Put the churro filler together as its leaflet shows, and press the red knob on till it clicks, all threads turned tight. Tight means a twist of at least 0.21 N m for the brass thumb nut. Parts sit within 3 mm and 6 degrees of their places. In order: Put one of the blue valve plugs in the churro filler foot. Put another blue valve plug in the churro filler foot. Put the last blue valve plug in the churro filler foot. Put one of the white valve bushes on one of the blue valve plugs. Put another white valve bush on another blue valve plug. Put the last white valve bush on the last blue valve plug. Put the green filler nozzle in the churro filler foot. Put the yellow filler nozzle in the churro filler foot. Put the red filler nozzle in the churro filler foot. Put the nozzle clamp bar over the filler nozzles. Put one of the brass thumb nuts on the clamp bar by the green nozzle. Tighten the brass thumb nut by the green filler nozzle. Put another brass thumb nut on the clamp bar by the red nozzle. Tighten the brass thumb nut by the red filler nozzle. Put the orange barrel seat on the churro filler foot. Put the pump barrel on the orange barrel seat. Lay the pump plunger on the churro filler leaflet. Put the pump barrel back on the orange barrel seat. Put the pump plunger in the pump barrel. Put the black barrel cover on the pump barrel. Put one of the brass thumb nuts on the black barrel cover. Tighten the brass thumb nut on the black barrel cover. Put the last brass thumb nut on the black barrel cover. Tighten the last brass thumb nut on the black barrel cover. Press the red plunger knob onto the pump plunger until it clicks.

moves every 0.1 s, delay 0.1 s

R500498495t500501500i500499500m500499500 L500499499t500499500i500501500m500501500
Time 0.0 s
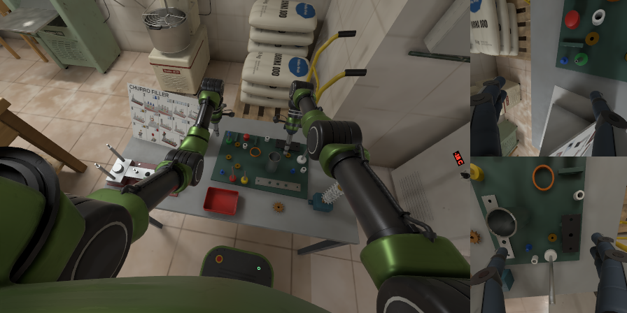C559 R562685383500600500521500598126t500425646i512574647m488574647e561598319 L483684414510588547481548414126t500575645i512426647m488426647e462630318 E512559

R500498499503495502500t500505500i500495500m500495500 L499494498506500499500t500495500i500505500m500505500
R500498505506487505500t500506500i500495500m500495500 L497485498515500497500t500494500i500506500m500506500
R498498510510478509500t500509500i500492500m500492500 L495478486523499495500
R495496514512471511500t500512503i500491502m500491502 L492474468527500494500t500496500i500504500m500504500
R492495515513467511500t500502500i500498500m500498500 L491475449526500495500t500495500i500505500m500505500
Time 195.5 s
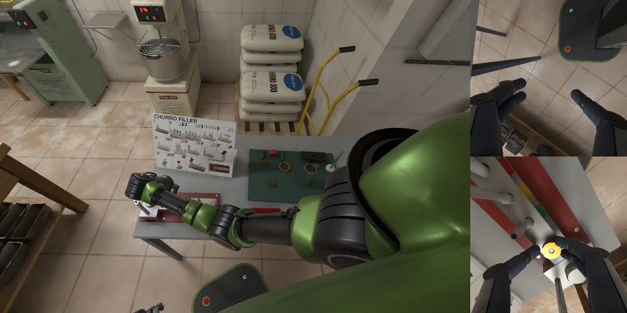C554 R429705339498600496443495418026t500479644i512518646m488525647e498641291 L440708232489596525538527411070t500544645i512457647m488457647e472628157 E472554

R498499501500495501500
R498499501500477501500
R497499501500455501500i500499500
R497499500500438500500
R498499500500430500500
R499499500501427500500i500498500
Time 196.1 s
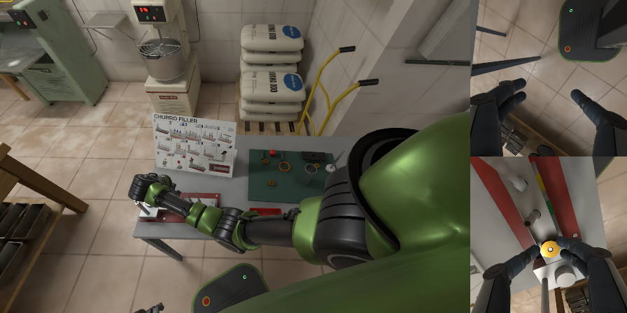C554 R428705339499600494476494403027t500478644i512520646m488525647e502644289 L440708232489596525538527411070t500544645i512457647m488457647e472628156 E472554

R499499500501430501500t500498501i500502501m500496500
R500499501501448502500t500498501m500495500
Rm500495500
Rm500495500
Rt500501500i500499500m500499500
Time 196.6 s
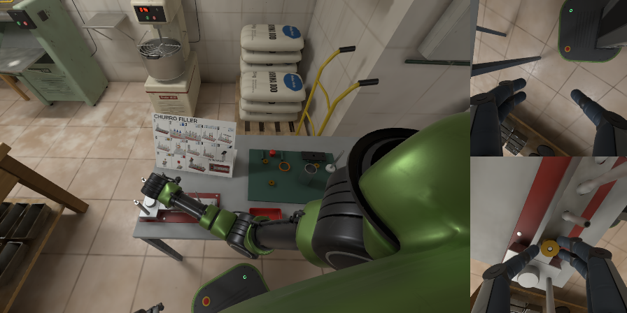C554 R427705339503600495554494416028t500477645i512521647m488521647e511649287 L440708232489596525538527411070t500544645i512457647m488457647e472628156 E472554

Rt500509497i500493498m500493497
R501499500500503500500t500517494i500486496m500486495
R502499501500517500500t500521491i500483494m500482493
R502499501500534500500t500518492
R502499501500552500500t500516493i500486495m500484494
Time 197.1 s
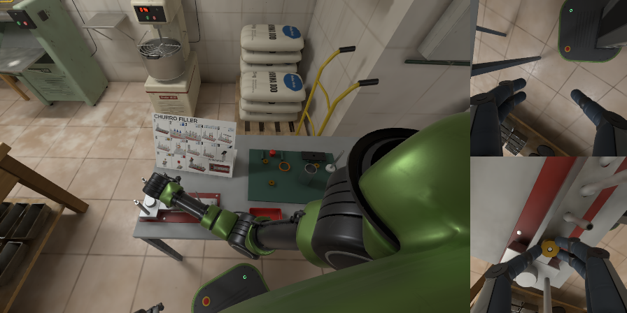C554 R427705339503600495553495416019t500482644i512517646m488519646e511649287 L440708232489596525538527411070t500544645i512457647m488457647e472628157 E472554

R503499500501564500500t500513495i500489496m500486495
R502499500501569500500t500515495i500488496m500484495
R502499500501566499500t500517493i500487495m500482493
R500498500501555500500t500519492m500480492
R498498501501542500500m500477491
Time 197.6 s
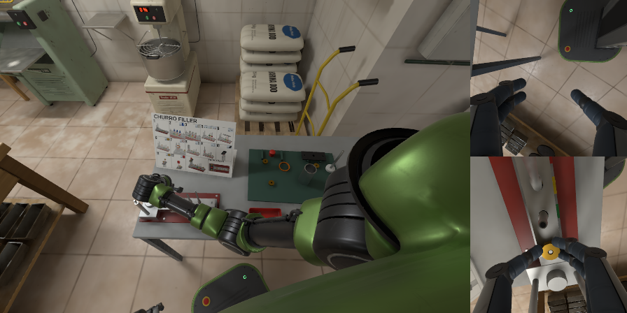C554 R428705339499600494488494401017t500483643i512513645m488520647e503645288 L440708232489596525538527411070t500544645i512457647m488457647e471628156 E472554

R497498502501527500500i500494498m500475491
Rm500474490
hold
R495498503i500499499m500472489
hold
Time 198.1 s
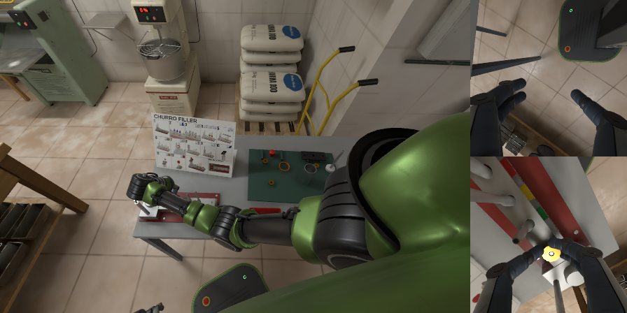C554 R429705339497600495446495416014t500484643i512507643m488523647e498642291 L440708232489596525538527411070t500544645i512457647m488457647e471628157 E472554

hold
Rt500513495i500501501m500478493
Rt500504498i500500501m500492498
Rt500499500i500501500m500501500
Rt500498500i500502500m500502500
Rt500497500i500504500m500502500
Rt500496500i500505500m500503499
Rt500492501i500518502m500505499
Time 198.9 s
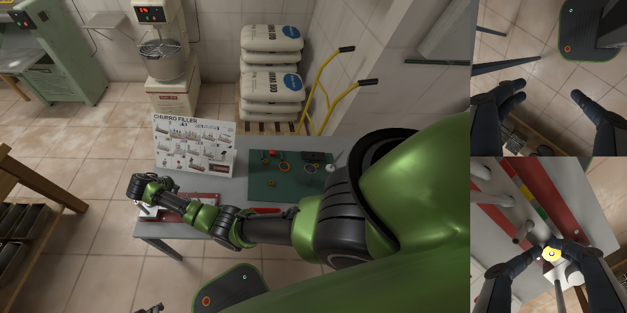C554 R429705339498600495444495417018t500482643i512508643m488526648e498642291 L440708232489596525538527411070t500544645i512457647m488457647e471628157 E472554

Rt500493502i500523504m500504499
Rt500494502i500526505m500501500
Ri500528505m500498500
Ri500521503
Rt500499500i500500501
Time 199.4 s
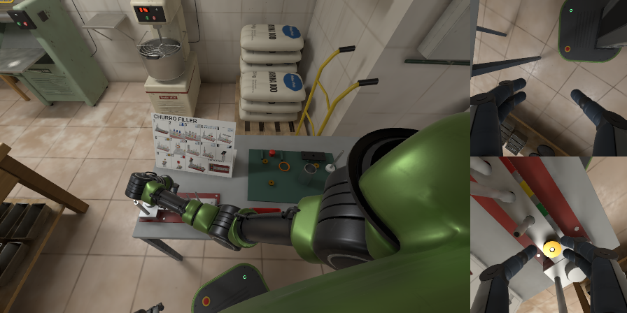C554 R428704340497600496444495417040t500473645i512531646m488529647e497641291 L440708232489596525538527411070t500544645i512457647m488457647e471628156 E472554

Ri500492500
Rt500499500i500490499
hold
hold
Ri500499500
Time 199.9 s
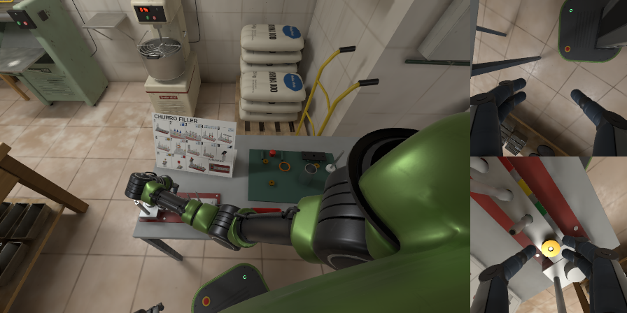C554 R428705339497600496444495417040t500472645i512529646m488528647e498641291 L440708232489596525538527411070t500544645i512457647m488457647e472628156 E472554

R501499500
R501494500
R501488500
R502478500499500499500
R504469501499501497500
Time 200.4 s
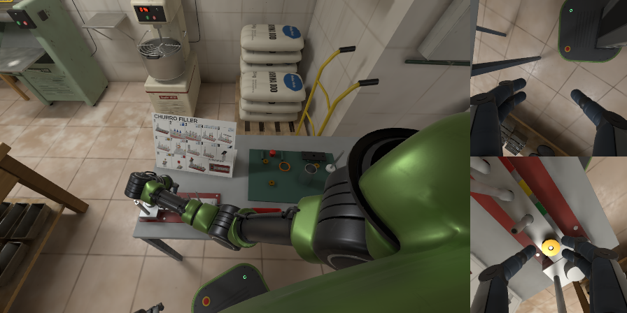C554 R428703340497600496444495417039t500472645i512528646m488528647e498641291 L440708232489596525538527411070t500544645i512457647m488457647e472628156 E472554

R513458508498501496500
R525453517497502495500
R542458528497503496500
R557468537497503497500m500499500
R568482542498503499500i500499500
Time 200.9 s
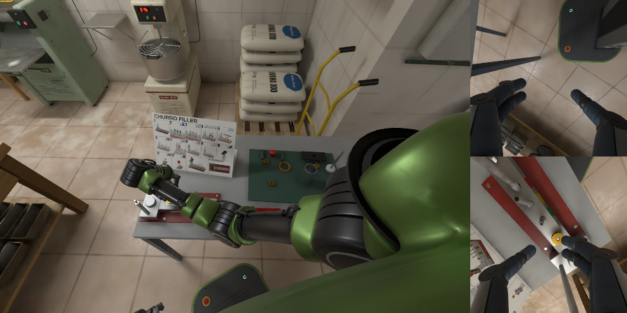C554 R434689344501600493443495418039t500472645i512528646m488528647e499641293 L440709232490596525538527411070t500544645i512457647m488457647e472628157 E472554

R573491544498503500500
R576498542
R577502539499500500500
R579506534500498501500t500501500
R580509530500497501500
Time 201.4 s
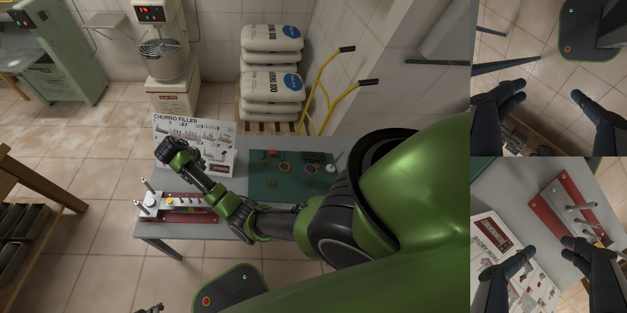C554 R461685360501599490440493420038t500472645i512527646m488527647e513647296 L440708232489596525538527411070t500544645i512457647m488457647e472628156 E472554

R582512526501495501500
R582514521501493502500
R583517516502491502500
R583520511502489502500
R583523507502488502500
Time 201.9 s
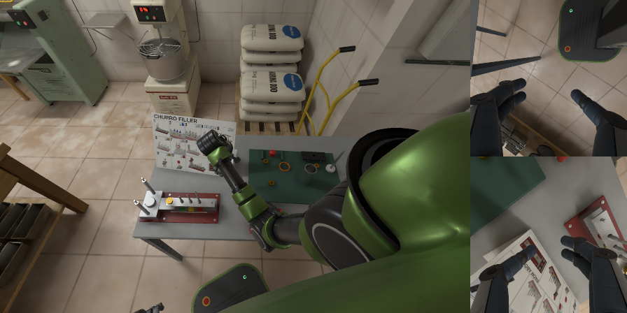C554 R493689370499600490446491416038t500472645i512527646m488527647e529653291 L440708232489596525538527411070t500544645i512457647m488457647e472628156 E472554

R582525503503488502500
R580527499503488501500
R578528495503488501500
R572527494503489500500
R565525493502490500500
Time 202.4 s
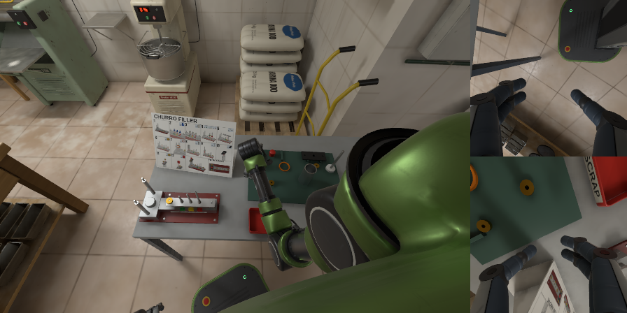C554 R524699372498600492461492408038t500472645i512527646m488527647e541656278 L440708232489596525538527411070t500544645i512457647m488457647e471628156 E472554

R555521494502492500500
R546518495502494500500
R533516496
R521514497501498499500
R511510498
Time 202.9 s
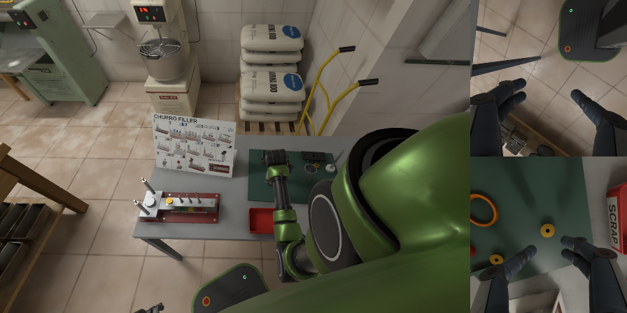C554 R546708369498600495471494405038t500472645i512527646m488527647e543656270 L440708232489596525538527411070t500544645i512457647m488457647e471628156 E472554

hold
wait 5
R499500500
hold
hold
hold
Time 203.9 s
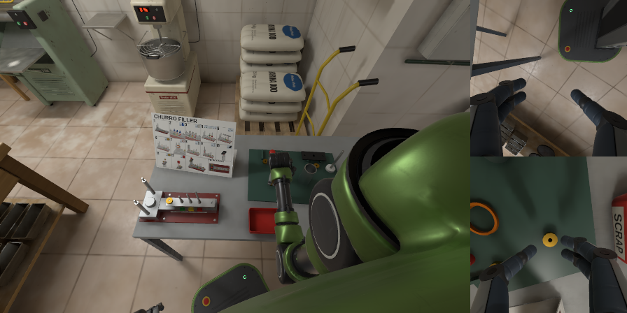C554 R549711369499600495471495404038t500472645i512527646m488527647e543656269 L440708232489596525538527411070t500544645i512457647m488457647e471628156 E472554

R499508499
R499516499
R499522498
R500522499
R500518499
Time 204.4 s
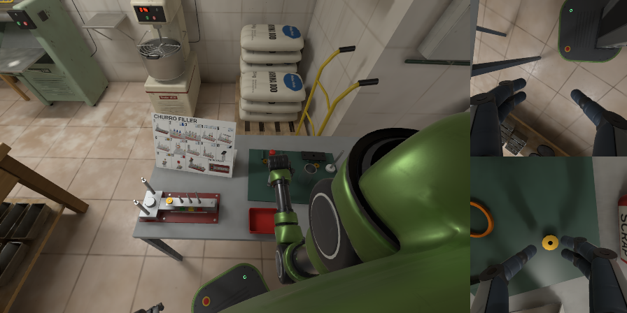C554 R548715369499600495472495404038t500472645i512527646m488527647e544656269 L440708232489596525538527411070t500544645i512457647m488457647e471628156 E472554

R500513500
hold
hold
hold
Rt500504500i500496500m500496500
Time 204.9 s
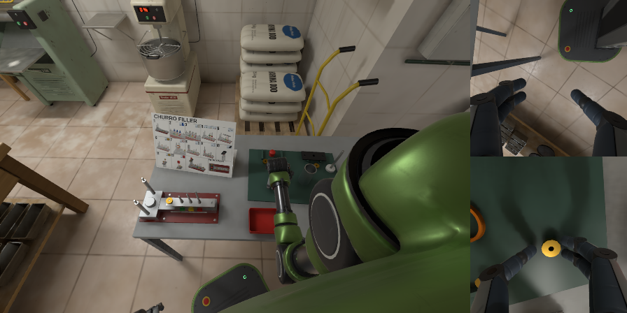C554 R548719369499600495471495404038t500472645i512527646m488527647e544656269 L440708232489596525538527411070t500544645i512457647m488457647e471628156 E472554

Rm500495500
Rt500504500i500495500m500495500
Rt500504500i500495500m500495500
Rt500504500m500495500
Rt500504500i500495500m500495500
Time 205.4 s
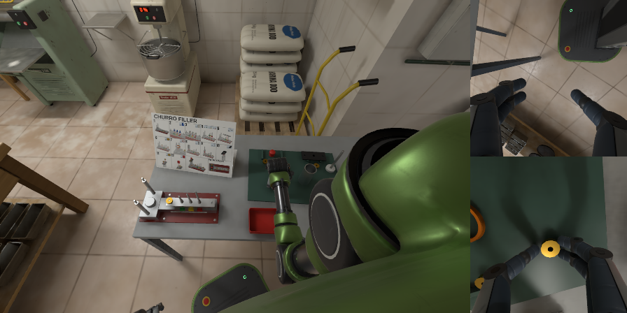C554 R548719369499600495471495404026t500478645i512521646m488521647e544656269 L440708232489596525538527411070t500544645i512457647m488457647e471628156 E472554

Rt500504500i500499500m500495500
Rt500502499i500499499m500498499
Rt500506498i500496498m500496498
Rt500510496i500492497m500493497
Rm500492497
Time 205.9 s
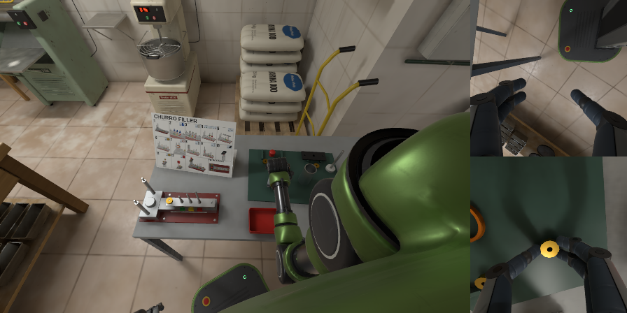C554 R548719369499600495471495404022t500480645i512520646m488518646e544656269 L440708232489596525538527411070t500544645i512457647m488457647e471628156 E472554

Ri500492498
Rt500509497
hold
hold
R500495499
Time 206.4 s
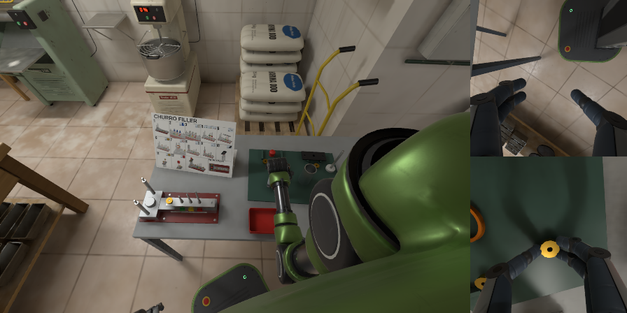C554 R548719369499600495471495404021t500481645i512519646m488518646e544656269 L440708232489596525538527411070t500544645i512457647m488457647e471628156 E472554

R498490499500499500500
R490486495500497500500
R478485490500494500500
R462483484500490500500
R449481478500486500500
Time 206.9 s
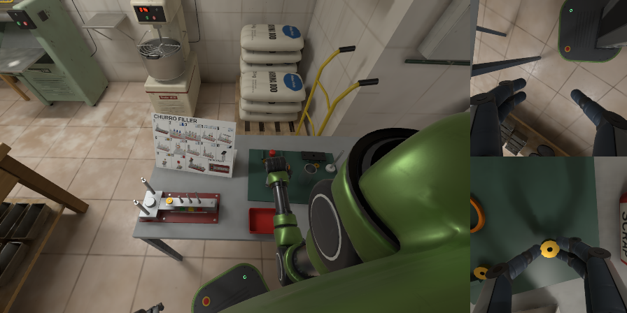C554 R544716367499600495475495403021t500481645i512519646m488518646e543656267 L440708232489596525538527411070t500544645i512457647m488457647e471628156 E472554

R440479474500482500500
R435478471500478500500
R433478470500476500500
R432478469500474500500
R431479469500474500500
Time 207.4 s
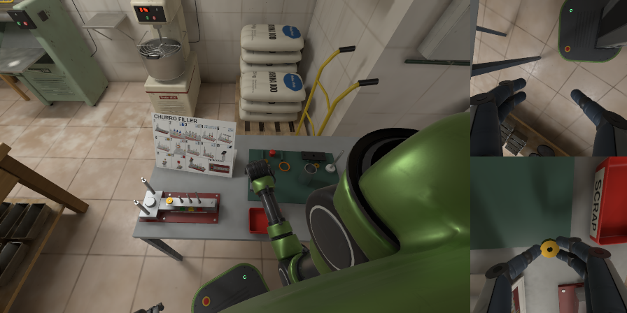C554 R521708358502600496501496400021t500481645i512519646m488518646e546656261 L440708232489596525538527411070t500544645i512457647m488457647e471628156 E472554

R431479469499474500500
R431479470499475501500
R432478470499476501500
R435480472500478501500
R440481473500481500500
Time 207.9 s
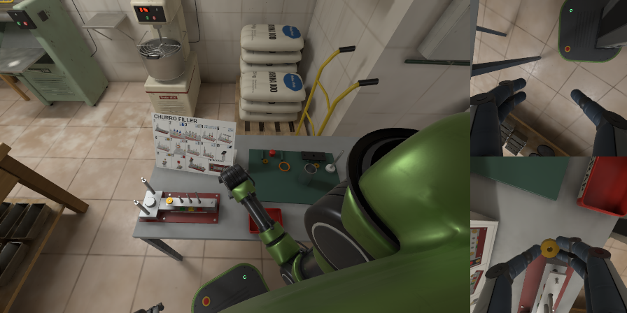C554 R494699346504600496534495406021t500481645i512519646m488518646e548656262 L440708232489596525538527411070t500544645i512457647m488457647e471628156 E472554

R448484477500485500500
R456487481500489501500
R469494486499493501500
R480499491499495501500
R490502495
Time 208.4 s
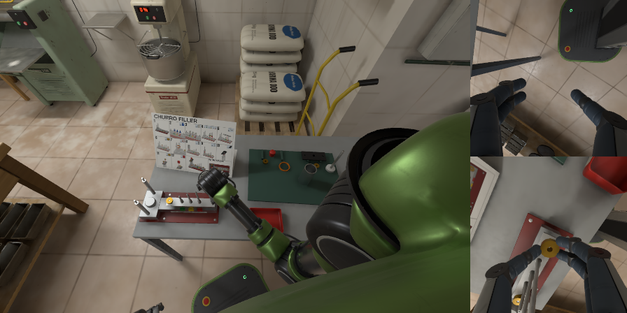C554 R476695338504600497550495414021t500481645i512519646m488518646e545656268 L440708232489596525538527411070t500544645i512457647m488457647e472628156 E472554

hold
hold
hold
hold
R500507500501500499500
R500515500
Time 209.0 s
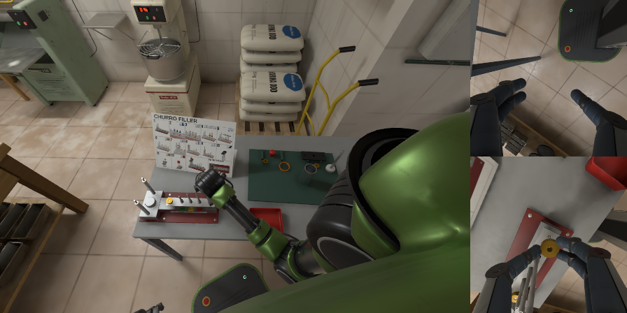C554 R474695338504600497552495414021t500481645i512519646m488518646e544656269 L440708232489596525538527411070t500544645i512457647m488457647e471628156 E472554

R500517499
R500514499
hold
R501504500
hold
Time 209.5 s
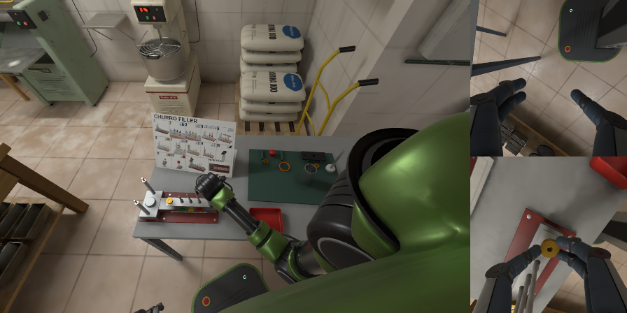C554 R474700338505600497552495414021t500481645i512519646m488518646e545656268 L440708232489596525538527411070t500544645i512457647m488457647e471628156 E472554

hold
R500500500
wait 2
R500501499
R500503499
R500506499
R501507500
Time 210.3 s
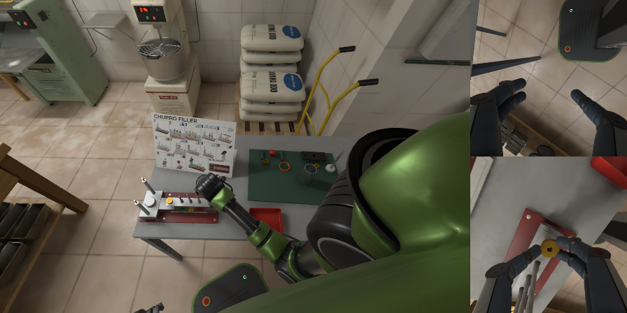C554 R474701338505600497552495414021t500481645i512519646m488518646e545656268 L440708232489596525538527411070t500544645i512457647m488457647e471628156 E472554

R501507500
R501507500
hold
hold
hold
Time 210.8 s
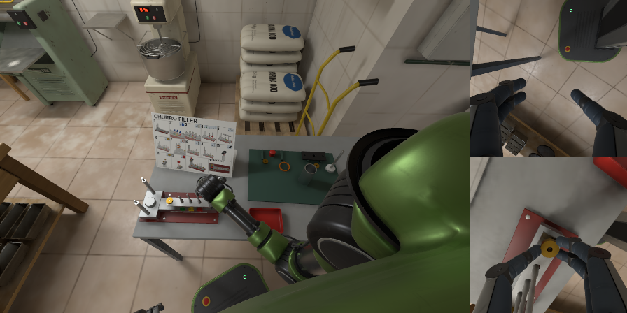C554 R474704338505600497552495414021t500481645i512519646m488518646e545656268 L440708232489596525538527411070t500544645i512457647m488457647e471628156 E472554

R501501500500513499500t500511496i500490497m500491497
R501501500500525499500t500512496i500489497m500490497
R501501500500535500500t500513495i500489496
R501500500501539500500m500490497
R501500500501541500500
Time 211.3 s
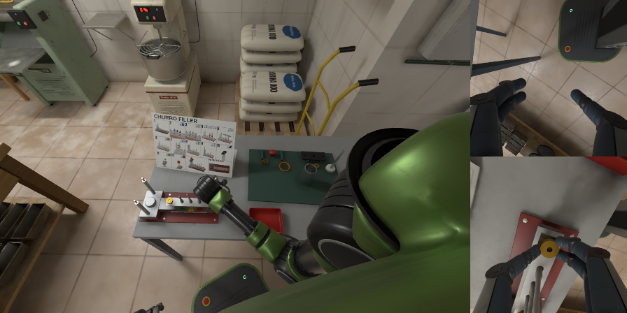C554 R474704338505600496534495406020t500481645i512519646m488517646e544656269 L440708232489596525538527411070t500544645i512457647m488457647e472628157 E472554

R501500500501539500500t500510497i500492498m500493498
R501500501500529500500t500504499i500497499m500498499
Rt500499500i500501500m500501500
Rt500498500i500502500m500502500
Rt500497500i500503500m500503500
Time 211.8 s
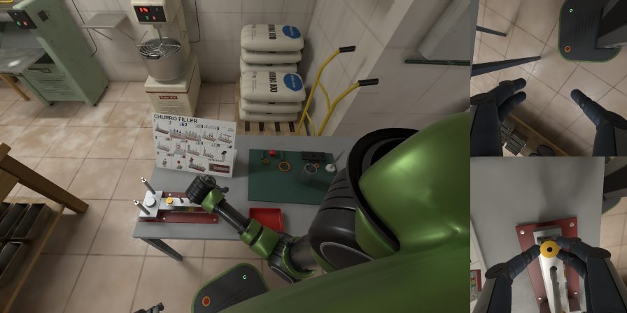C554 R475704338502600495490495401022t500480645i512520646m488519646e540656272 L440708232489596525538527411070t500544645i512457647m488457647e472628157 E472554

Rt500497500i500503500m500503500
R500500500
Rt500498500i500502500m500503500
R500500498501500501500t500498500m500503500
R501498493501500506500i500501500
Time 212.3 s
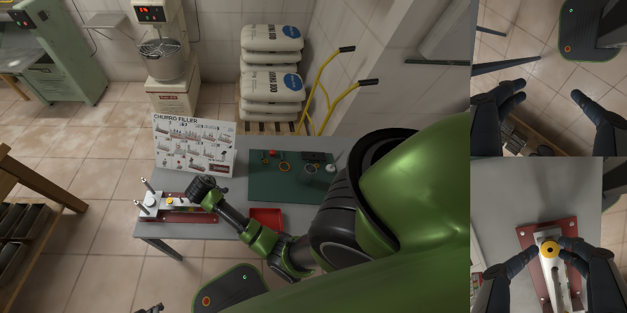C554 R475704338503600495488495401030t500476645i512523646m488522646e540656272 L440708232489596525538527411070t500544645i512457647m488457647e471628156 E472554

R502496487501500511500i500501500
R508496485501500511500
R513497486
R516498484t500503500
R514499481t500506499
